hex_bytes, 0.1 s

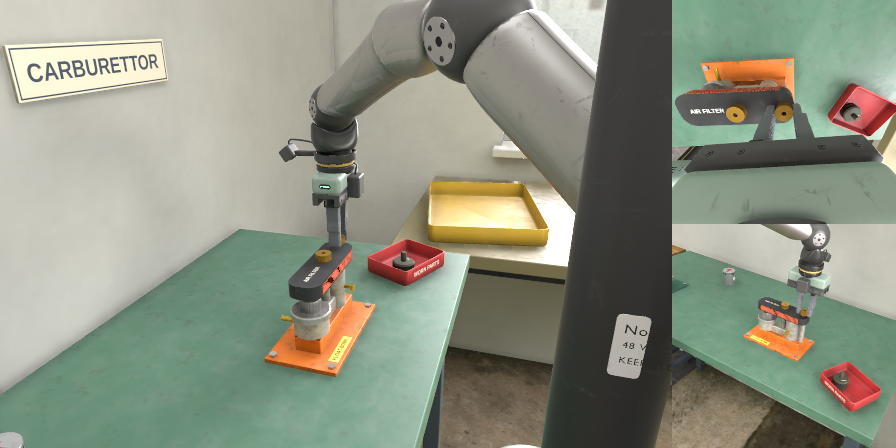R -8 334 808, 0 100 0, 31 0 95, 25. Camera 482, -1 36 93, 100 3 0

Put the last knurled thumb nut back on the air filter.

800800800800800A9DFFF
